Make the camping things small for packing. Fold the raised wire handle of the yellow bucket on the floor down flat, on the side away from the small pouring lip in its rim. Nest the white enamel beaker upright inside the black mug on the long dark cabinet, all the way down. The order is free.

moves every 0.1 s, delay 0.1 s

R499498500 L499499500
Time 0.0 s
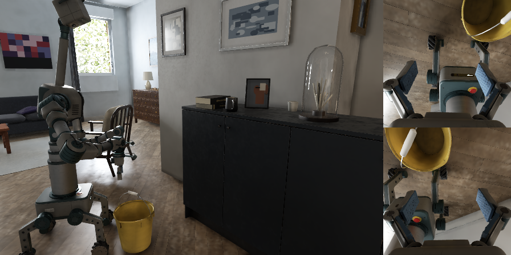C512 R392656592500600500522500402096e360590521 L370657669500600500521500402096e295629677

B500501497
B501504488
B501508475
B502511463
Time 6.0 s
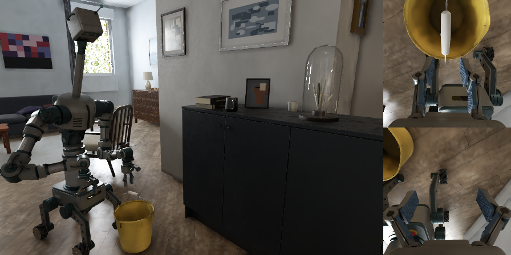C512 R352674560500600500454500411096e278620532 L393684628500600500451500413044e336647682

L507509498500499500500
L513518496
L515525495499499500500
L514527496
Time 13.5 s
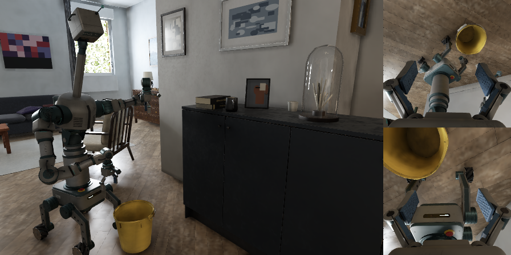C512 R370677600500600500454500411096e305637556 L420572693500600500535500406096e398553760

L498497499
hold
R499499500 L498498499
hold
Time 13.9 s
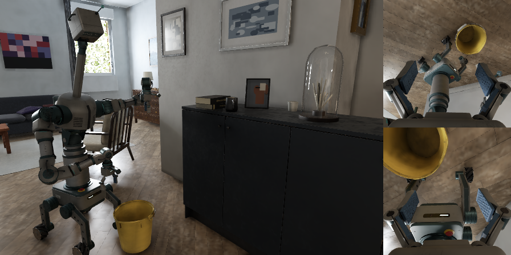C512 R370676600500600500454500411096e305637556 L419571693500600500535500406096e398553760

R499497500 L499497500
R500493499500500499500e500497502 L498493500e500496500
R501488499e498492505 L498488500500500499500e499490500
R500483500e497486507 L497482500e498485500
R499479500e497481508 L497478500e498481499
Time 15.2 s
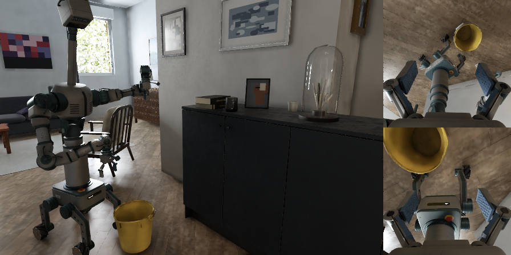C512 R371654600501600499454500411096e302617562 L419549693501600499535499406096e395532760

R499479500e499478504 L499479499e499479498
R499478500e499478504 L499478499500500500500e499479498
R499477500e499478504 L499477499e499479498
R499479500e499479504 L498478500e499480498
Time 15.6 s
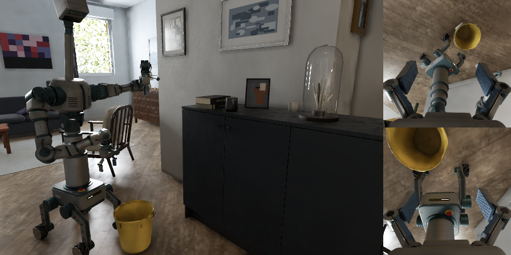C512 R371643600501600499454500411096e301605564 L419539693501600499535499406096e394520759

R499479500e499480504 L498479500e499480499
R499480500e499480504 L499479499500500500500e499481498
R498480499e499479504 L499479499e500480498
R498480499e499479504 L499480499e499481498
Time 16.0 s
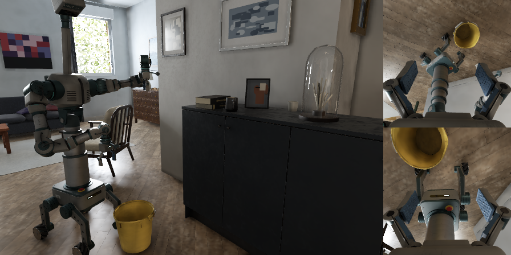C512 R371635600501600499454500411096e300597566 L419530693501600499535499406096e394512759

R499478500e499479505 L499478499e499480499
R499478500e500479506 L499477500e499479498
R498478500e500479505 L499478500e499479499
R498479500e500480505 L498479499e500480498
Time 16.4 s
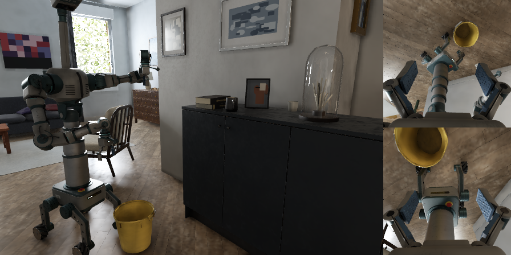C512 R370628600501600499454500411096e299590567 L419523693501600499535499406096e393505759

R499481500e499481506 L498481499e500481498
R499485500501500501500e499481507 L499484499501500500500e499481500
R498489500e499485506 L499488499e499485500
R498493500e499494505
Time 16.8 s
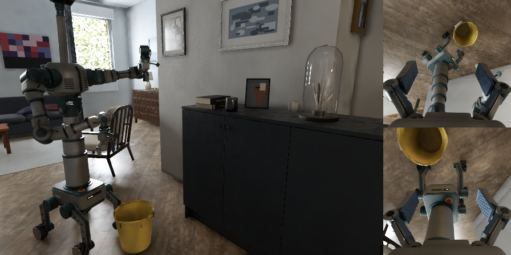C512 R370619600500600500454500411096e298580570 L419515693501600500535500406096e393495759

Re500500504
hold
hold
hold
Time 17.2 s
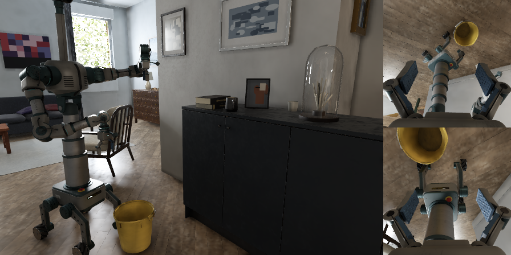C512 R370619600500600500454500411096e297580571 L419514693500600500535500406096e393495759

B500499500
B498493499
B496481498
R498499498 L496496497500500500500 B493468496
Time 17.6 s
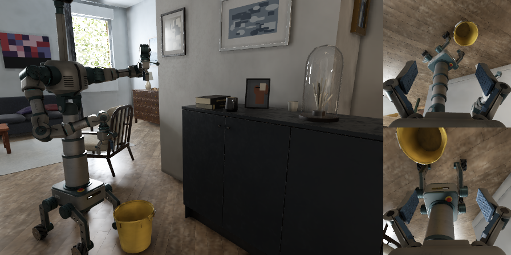C512 R369619599499600500454499411096e297580570 L419515692500600500535500406096e392495758

B490457495
B488448494
B486442493
B485439492
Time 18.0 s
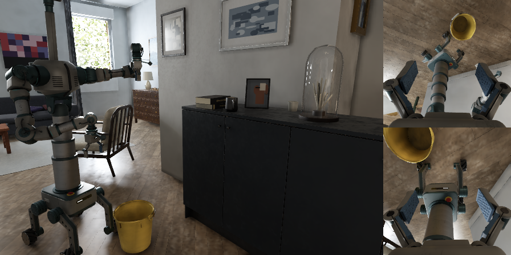C512 R352619579500600500452500412096e278580550 L403514670500600500533500406096e379494736

B485439492
B486441493
B486445493
B488451494
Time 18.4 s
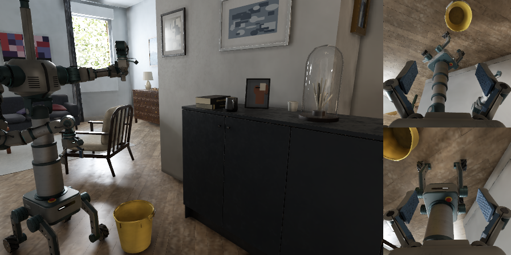C512 R333619557500600500450500413096e259580532 L386514648500600500531500405096e362494715

B490460495
B493470496
B496482498
B500494499
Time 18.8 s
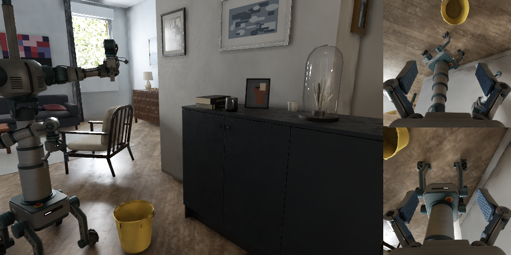C512 R322619546500600501449501414096e249580522 L376513635501600501530500405096e354495705

B505499500
B512498500
B520494500
B527491500
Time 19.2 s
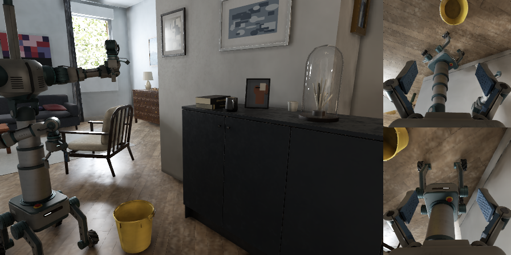C512 R327619545500600499449499414096e253580519 L381514635500600499530499405096e357495702

B534489500
B540488500
B546488500
B551487500
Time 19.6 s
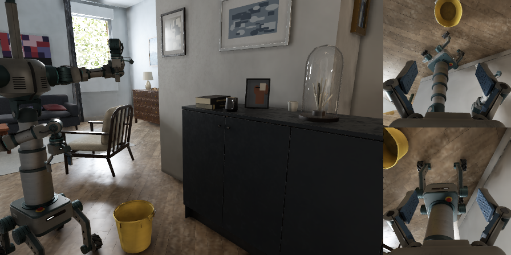C512 R336619533500600500449500414096e260580509 L390514622500600500530500405096e366494692

B556486500
B561485500
B564483500
B567482500
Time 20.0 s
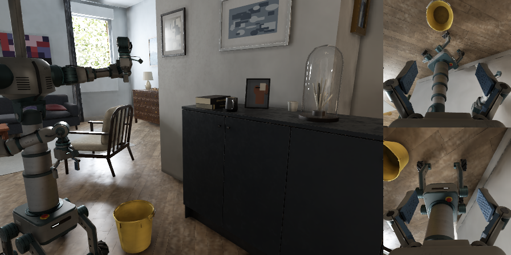C512 R357619512500600500449500414096e283580487 L411514602500600500530500405096e388495669

B569481500
B569481500
B570481500
B570481500
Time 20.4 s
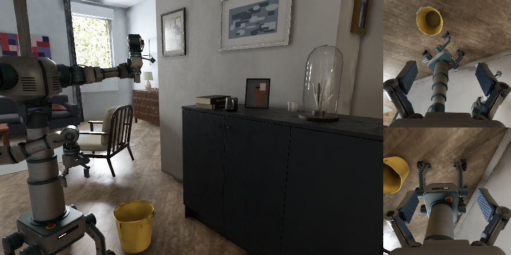C512 R378619490500600500449500414096e304580465 L432514579500600500530500405096e410494647

B569481500
B567482499
B564483499
B560484500
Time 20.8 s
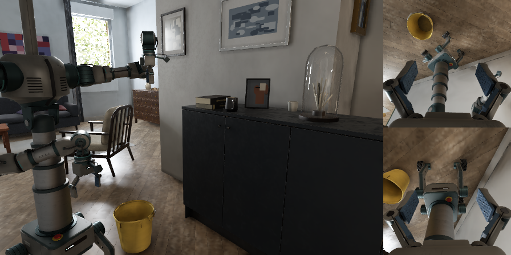C512 R397619471500600500449500414096e320580448 L451514560500600500530500405096e426495631

B556485500
B552486500
B546487500
B540489500
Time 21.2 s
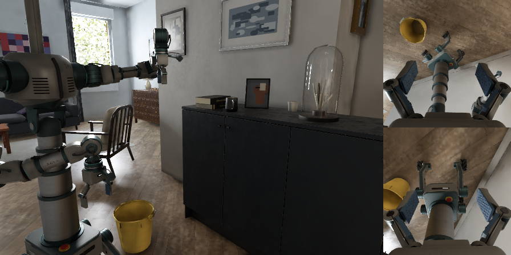C512 R416619451500600500449500414096e341580426 L470514541500600500530500405096e447495609

B534491500
B528492500
B520494500
B512497500
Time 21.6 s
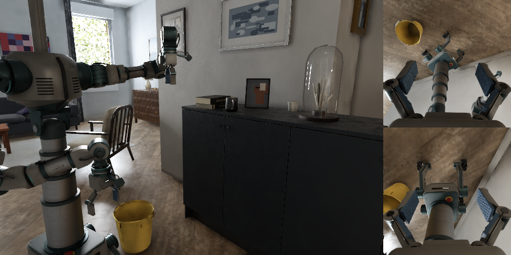C512 R424619442500600500449500414096e350580417 L479514532500600500530500405096e455495600

B506499500
B504501501
B507504503
B514507505
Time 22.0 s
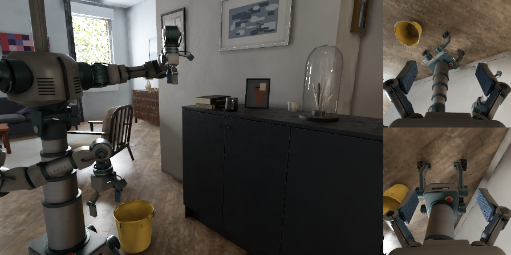C512 R427619442500600500449500414096e353580416 L480514531501600500531500405096e458495599

B521510507
B528513509
B534515511
B539518513
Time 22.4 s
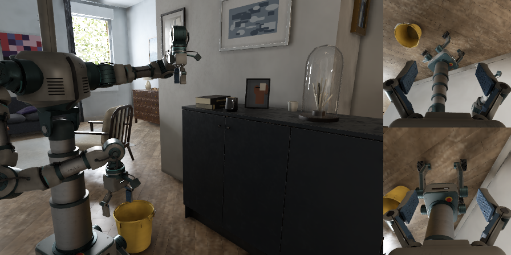C512 R438619442500600500451500413096e363580415 L490514533500600500532500405096e464495600

B544521514
B548523516
B553525518
B557526519
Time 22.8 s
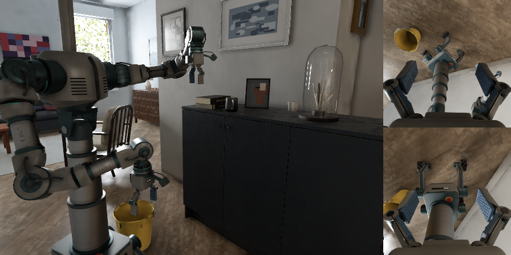C512 R462619444500600500455500411096e387580414 L510514537500600500537500407096e480495603

B560528519
B563530520
B564531521
B565531522
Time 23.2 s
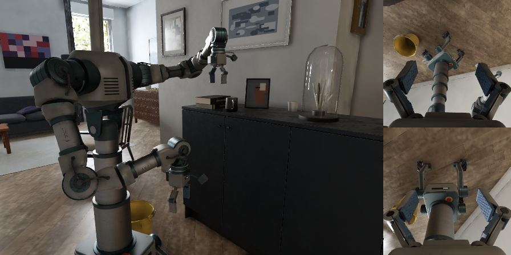C512 R499619449500600500461500408096e429580414 L541514545500600500543500410096e508495609

B566531522
B566531522
B566531522
B564531522
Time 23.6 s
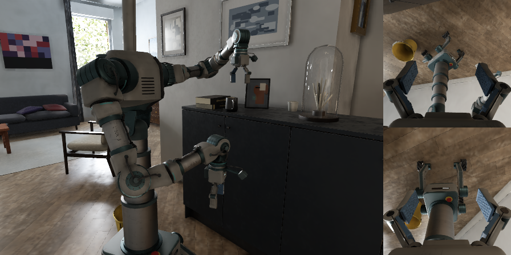C512 R529619455500600500466500406096e457580416 L565514554500600500548500412096e526495615

B563530521
B560529520
B556527518
B553525517
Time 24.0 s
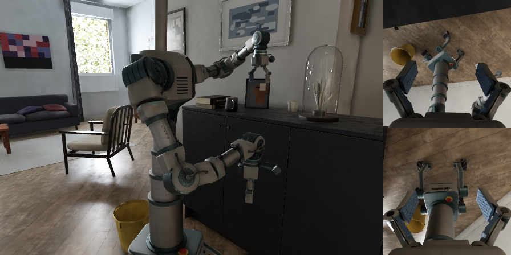C512 R565619466500600500473500404096e500580422 L594514566500600500554500416096e554495626

B549522516
B544520515
B539518513
B534516511
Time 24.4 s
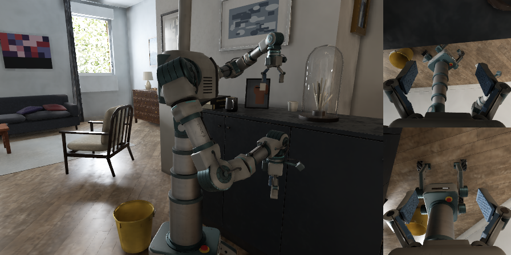C512 R588619473500600500477500403096e524580426 L612514575500600500558500418096e570494632

B528513509
B521510507
B515507505
B509504503
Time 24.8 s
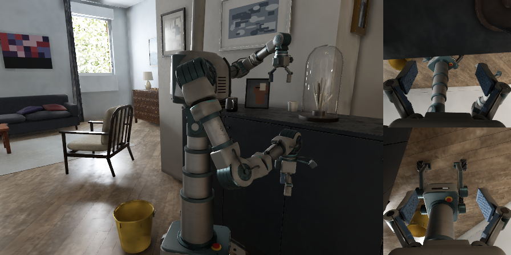C512 R599619477500600500479500402096e537580429 L621514580500600500560500420096e577494636

hold
hold
hold
hold
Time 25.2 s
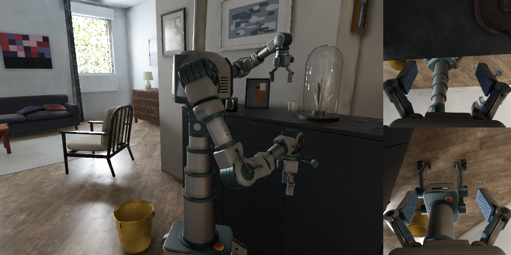C512 R600619477500600500480500402096e538580429 L622514580500600500560500420096e578494636

hold
hold
hold
hold
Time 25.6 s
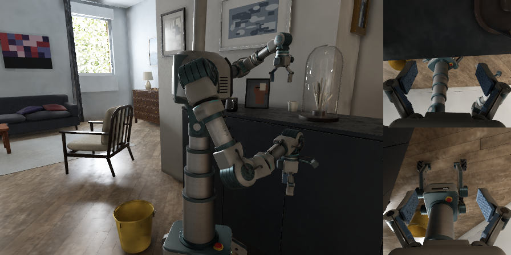C512 R600619478500600500480500402096e538580429 L622514580500600500560500420096e578495636

hold
L505500507500500500460
L512502517500500500460
L519504527500500500460
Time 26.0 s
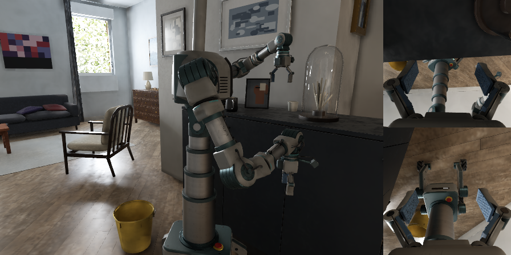C512 R600619477500600500480500402096e538580430 L624514582500600500560500420089e578495637

L525506534500500500460
L528506538500500500460
L529507539501500499470
L530507540501500499500
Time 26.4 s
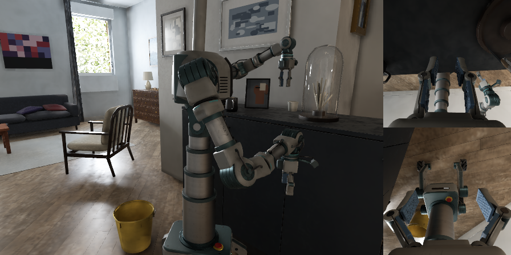C512 R600619478500600500480500402096e538580430 L637518600499600499560500420015e576497638

L530507540
L530507539
L530508539e511497492
L529510539
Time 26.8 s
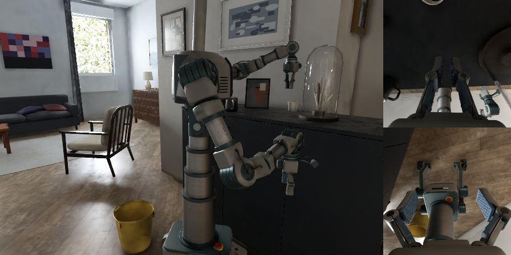C512 R600619478500600500480500402096e538580429 L649522615499600499559500420014e578498637

L529510539
L527513536
L524513532
L518512524
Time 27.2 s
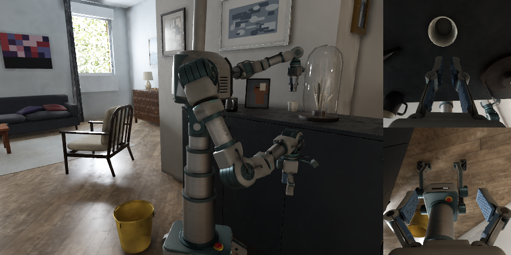C512 R600619478500600500480500402096e538580429 L661528631499600499560500420014e584497632

L511508515
L505503506
hold
L499498499
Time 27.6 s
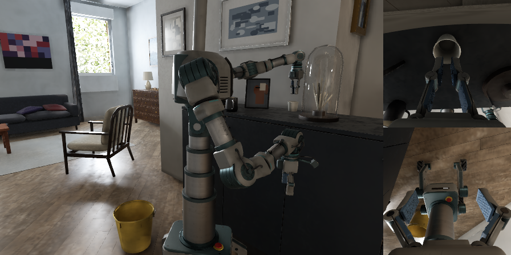C512 R600619478500600500480500402096e538580429 L666531637500600500560500420014e589497628

hold
L498500499
L497509498
L496518498
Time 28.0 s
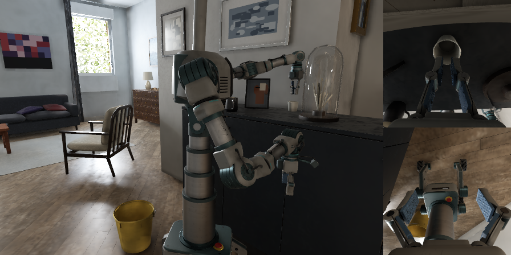C512 R600619477500600500480500402096e538580429 L666533637500600500560500420014e588498628

L496523499
L497523498499500500500
L498521498
L499517499500500500517
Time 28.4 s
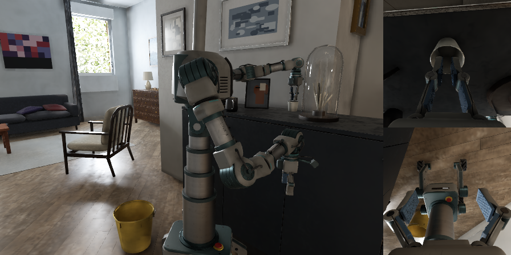C512 R600619478500600500480500402096e538580429 L665544637500600500560500420014e586503630

L498509499
L498502499500500499500
L498498499
hold
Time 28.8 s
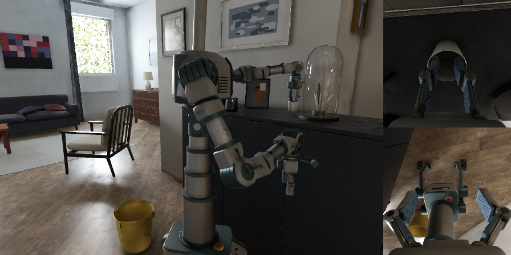C512 R600619478500600500480500402096e538580429 L665547637500600500560500420029e585504631

hold
L499486499e506493496
L499474499e506487495
L498463498500500500500
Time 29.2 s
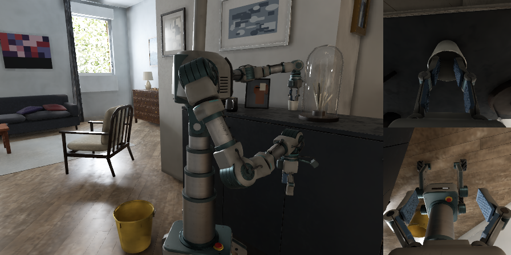C512 R600619478500600500480500402096e538580429 L665544637500600500560500420029e586503631

L496458498
L491456495
L485460491
L476468485
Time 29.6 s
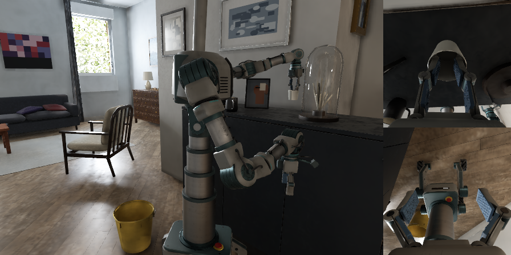C512 R600619478500600500480500402096e538580429 L662525635500600500560500420029e586495630

L468477481
L463487479
L463494479
L469498482
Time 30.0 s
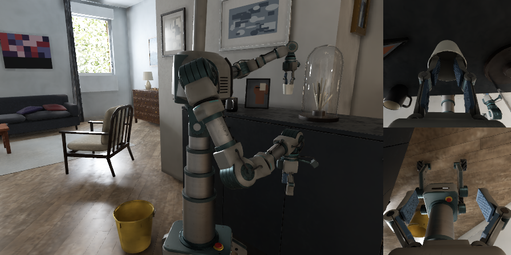C512 R600619478500600500480500402096e538580429 L650519628501600500560500420029e578496636

L477499486
L488499492
L495499497
hold
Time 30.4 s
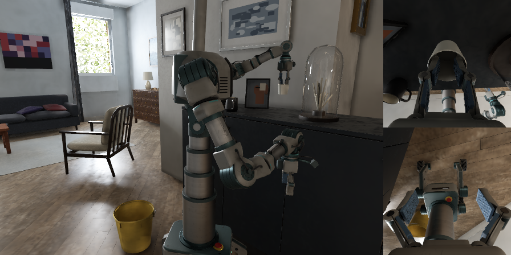C512 R600619478500600500480500402096e538580429 L643519624500600500560500420029e572498641

hold
hold
B500500501
B498499502
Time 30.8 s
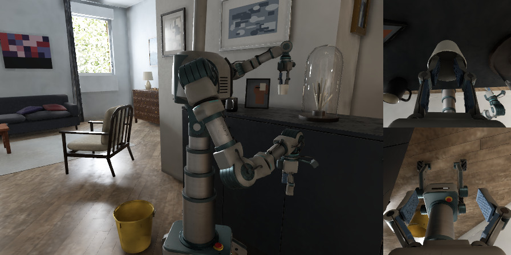C512 R600619478500600500480500402096e538580429 L643519624500600500560500420029e572498641

B497497504
B496496505
B495495507
B493495508
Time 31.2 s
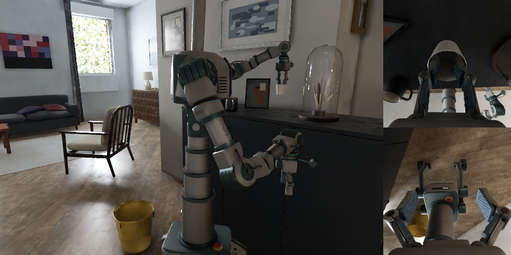C512 R598619478500600500481500402096e537580429 L639519625500600499561500421029e568498641

B493494509
B493494510
B492494510
B492494510
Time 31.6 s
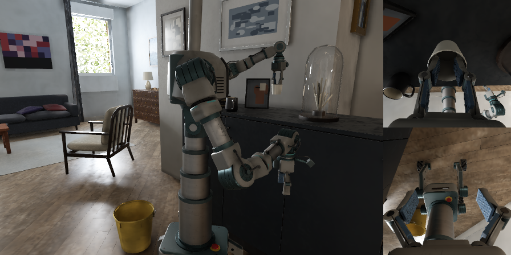C512 R596619478500600500484500401096e536580428 L632519627500600500563500422029e560498640

B492493510
B493493510
B493494509
B494495508
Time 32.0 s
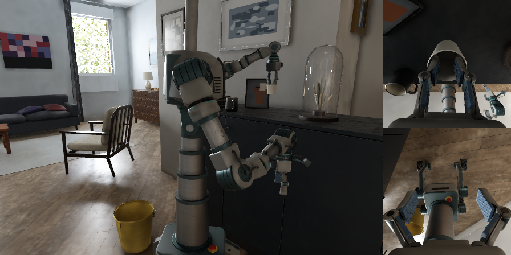C512 R593619479500600500487500401096e535580427 L625519628500600499565500424029e555498640

L499498499 B495496507
B496497505
B497498503
hold
